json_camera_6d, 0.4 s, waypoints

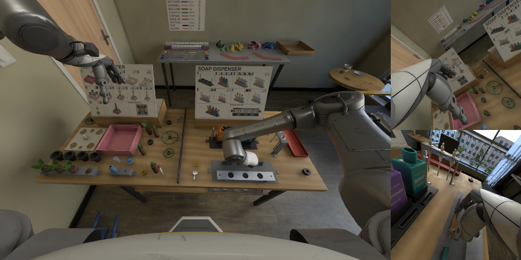R 260 169 704, 1 45 89, 100 6 -4, 27, tips 13 19 134, 17 79 135, 7 47 78, -11 44 70. L -285 -144 461, 0 64 77, 0 77 -64, 104, tips 9 10 133, 25 -112 135, 6 -113 135, -11 -113 131. Base. Head 0 50. Camera 688, 0 -64 -77
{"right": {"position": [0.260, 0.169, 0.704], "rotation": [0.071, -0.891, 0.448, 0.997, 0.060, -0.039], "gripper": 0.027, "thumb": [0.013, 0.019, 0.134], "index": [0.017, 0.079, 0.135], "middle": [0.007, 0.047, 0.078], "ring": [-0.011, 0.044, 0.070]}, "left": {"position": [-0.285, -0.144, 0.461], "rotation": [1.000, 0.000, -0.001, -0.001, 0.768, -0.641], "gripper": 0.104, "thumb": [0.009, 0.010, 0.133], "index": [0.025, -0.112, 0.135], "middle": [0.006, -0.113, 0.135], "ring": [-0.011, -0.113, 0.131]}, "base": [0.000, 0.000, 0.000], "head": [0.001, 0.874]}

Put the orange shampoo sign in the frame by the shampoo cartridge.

{"right": {"position": [0.249, 0.138, 0.687], "rotation": [0.071, -0.891, 0.448, 0.997, 0.060, -0.039], "gripper": 0.012, "thumb": [0.014, 0.037, 0.131], "index": [0.018, 0.062, 0.131], "middle": [0.007, 0.047, 0.074], "ring": [-0.011, 0.044, 0.066]}, "left": {"position": [-0.285, -0.144, 0.461], "rotation": [1.000, 0.000, -0.001, -0.001, 0.768, -0.641], "gripper": 0.104, "thumb": [0.009, 0.010, 0.133], "index": [0.025, -0.112, 0.135], "middle": [0.006, -0.113, 0.135], "ring": [-0.011, -0.113, 0.131]}, "base": [0.000, 0.000, 0.000], "head": [0.002, 0.873]}
